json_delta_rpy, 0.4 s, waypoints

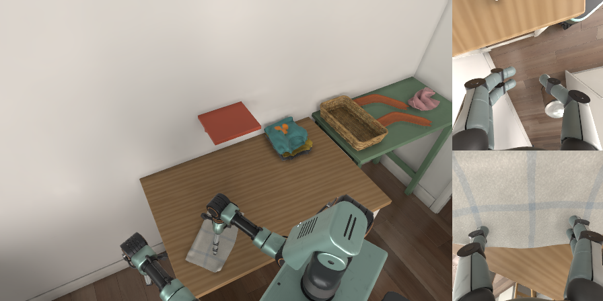R 493 -208 26, 0 -1 -100, 31 -95 1, 126, tips 0 -75 145, 12 74 146, -12 74 146. L 593 86 72, -1 -7 -100, -70 72 -4, 39, tips 0 29 146, 12 -28 147, -12 -28 147. Base. Camera 33 296 1297, 43 -52 -74, -79 -61 -3

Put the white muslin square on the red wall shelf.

{"right": {"position": {"x": -2.8, "y": -1.2, "z": -5.0}, "thumb": {"thumb_x": 0.0, "thumb_y": 0.1, "thumb_z": 0.1}, "index": {"index_x": 0.0, "index_y": -0.1, "index_z": 0.1}, "middle": {"middle_x": 0.0, "middle_y": -0.1, "middle_z": 0.1}}, "left": {"position": {"x": 0.0, "y": 0.1, "z": -0.1}, "thumb": {"thumb_x": 0.0, "thumb_y": -0.1, "thumb_z": 0.2}, "index": {"index_x": 0.0, "index_y": -0.7, "index_z": -0.3}, "middle": {"middle_x": 0.0, "middle_y": -0.2, "middle_z": 0.4}}, "base": {"forward": 0.0, "left": -0.2, "turn_left": 0.0}}
